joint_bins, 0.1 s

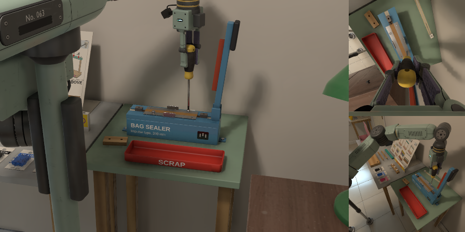R joints -26 114 88 74 65 97 -125, 785 -146 242, -1 -4 -100, 97 -26 0, 30. Torso joints 611. Base. Camera -449 -498 642, 87 27 -41, 31 -95 3

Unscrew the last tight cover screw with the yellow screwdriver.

128 128 126 127 129 129 135 0 128 128 128 128
